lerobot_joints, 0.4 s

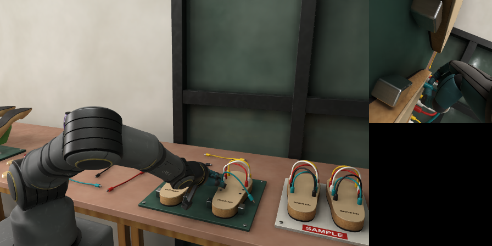R joints 115 56 70 127 -24 -18 -112, 441 -312 46, 53 -72 -46, 81 59 1, 3, tips 14 27 90, 15 48 93, 5 38 53. Torso joints 429. Base. Camera -371 -529 454, 89 38 -26, 39 -92 -1
{"j1.pos": 114.6, "j2.pos": 55.7, "j3.pos": 70.3, "j4.pos": 127.5, "j5.pos": -23.8, "j6.pos": -18.3, "j7.pos": -112.2, "grip.pos": 3, "thumb_x.pos": 13.7, "thumb_y.pos": 27.5, "thumb_z.pos": 90.4, "index_x.pos": 15.4, "index_y.pos": 48.1, "index_z.pos": 92.5, "middle_x.pos": 5.3, "middle_y.pos": 37.5, "middle_z.pos": 52.9, "t1.pos": 428.8, "forward.pos": 0.0, "left.pos": 0.0, "turn_left.pos": 0.0}

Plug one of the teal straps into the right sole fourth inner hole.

{"j1.pos": 119.9, "j2.pos": 46.2, "j3.pos": 77.0, "j4.pos": 133.3, "j5.pos": -15.8, "j6.pos": -18.2, "j7.pos": -107.1, "grip.pos": 15, "thumb_x.pos": 13.7, "thumb_y.pos": 22.6, "thumb_z.pos": 90.7, "index_x.pos": 14.4, "index_y.pos": 56.3, "index_z.pos": 91.4, "middle_x.pos": 5.4, "middle_y.pos": 36.4, "middle_z.pos": 59.2, "t1.pos": 429.1, "forward.pos": 0.0, "left.pos": 0.0, "turn_left.pos": 0.0}
